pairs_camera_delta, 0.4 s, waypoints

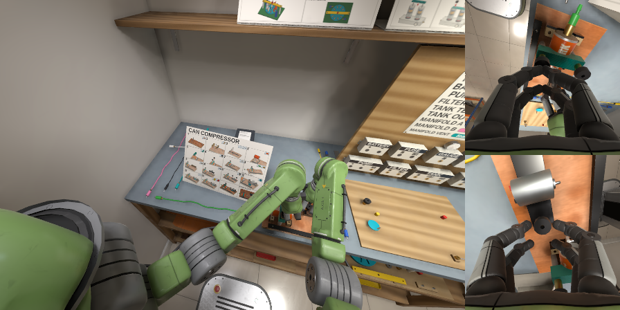R 323 220 714, 0 67 74, -44 67 -61, 33, tips 19 -24 147, 18 24 147, -18 23 146, -18 -23 146. L 222 219 622, 26 64 72, 0 -75 67, 0, tips 18 4 145, 18 -5 145, -18 -5 145, -18 5 145. Base. Camera 749, 0 -67 -74

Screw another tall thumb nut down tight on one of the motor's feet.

R: position x=+0 y=+11 z=-9 rotation rx=+0.0 ry=-34.8 rz=-38.2 grip=-1 thumb thumb_x=+0 thumb_y=+0 thumb_z=+0 index index_x=+0 index_y=+0 index_z=+0 middle middle_x=+0 middle_y=+0 middle_z=+0 ring ring_x=+0 ring_y=+0 ring_z=+0 | L: position x=-1 y=+8 z=+8 rotation rx=-0.5 ry=+0.0 rz=+0.0 thumb thumb_x=+0 thumb_y=-17 thumb_z=-8 index index_x=+0 index_y=+26 index_z=-14 middle middle_x=+0 middle_y=+24 middle_z=-13 ring ring_x=+0 ring_y=-24 ring_z=-13 | base forward=+0 left=+0 turn_left=+0.0
